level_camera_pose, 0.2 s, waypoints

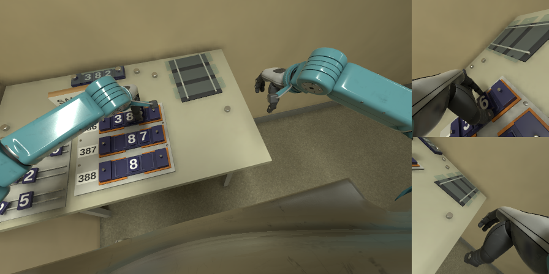R 181 458 381, 0 100 0, -26 0 97, 66, tips 15 6 125, 21 87 125, 4 87 125. L -222 511 374, -1 100 1, 25 1 -97, 26, tips 16 -18 124, 15 -74 126, 6 -44 70. Base. Camera 556, 0 88 47, 100 0 0
R545614345500600500474500597066t500500500i500500500m500500500 L445628344499600501525501403026t500500500i500500500m500500500 B500500500

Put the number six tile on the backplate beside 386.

Ri500501500 L444630343490599492524495403011t500497500i500503500
